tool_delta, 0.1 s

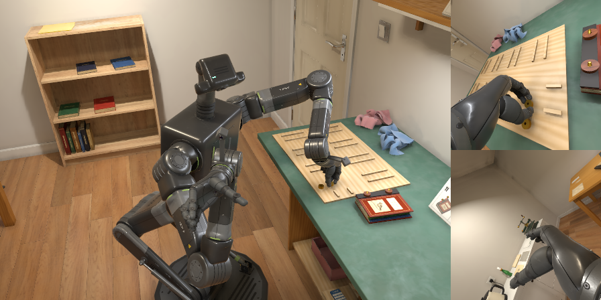R -49 565 694, 38 -4 -92, -92 0 -38, 96, tips 15 -12 123, 21 106 124, 4 106 125, -13 107 122, -28 104 102. L 345 929 1274, 0 100 0, -64 0 -77, 13, tips 15 -32 124, 24 -61 126, 6 -60 125, -10 -40 63, -21 -39 57. Base. Camera 955, -3 51 86, 100 6 0

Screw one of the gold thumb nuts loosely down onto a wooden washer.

R500500500500500500500 L500500497500500500487t501493498i499503499m500503499r500500497l501500498 B500500500
